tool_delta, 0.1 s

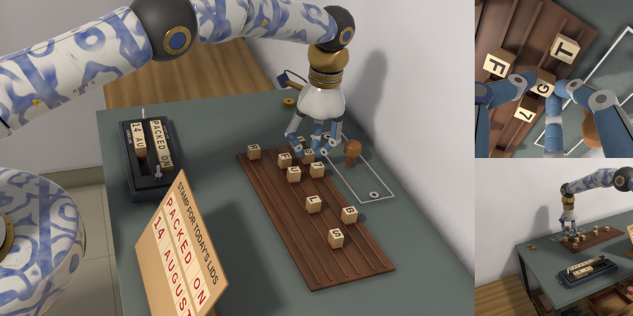R 169 655 898, -1 100 0, 95 1 32, 16, tips 0 -29 147, 7 5 148, -9 5 148. Base. Camera 1499, 2 61 80, 100 -3 0

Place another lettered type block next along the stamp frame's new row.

R500500499500500500485t500503498i499494498m500496499 B500500500
